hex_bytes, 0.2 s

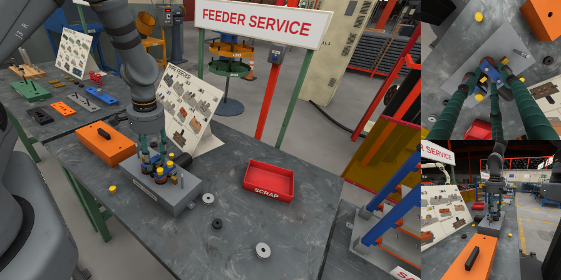R -160 466 497, 0 100 0, -80 0 60, 50. Base. Camera 1385, 4 60 80, 100 -7 0

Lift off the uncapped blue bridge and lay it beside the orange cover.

7FB8027FF800800800CF1800800800
